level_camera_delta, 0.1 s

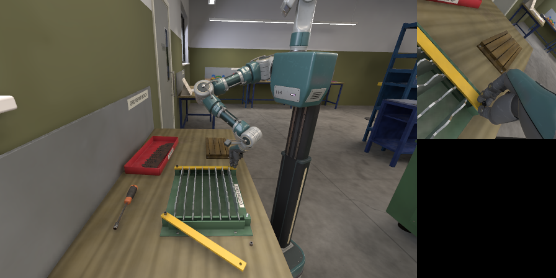R 141 493 863, -1 100 1, -32 -1 95, 3, tips 15 36 125, 24 54 127, 6 55 126, -10 40 66, -21 39 60. Base. Camera 553, 1 38 93, 100 -2 0

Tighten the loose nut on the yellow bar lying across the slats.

R500500500499511500497t501507497i498497497m500497497r500500499l500500498 B500500500
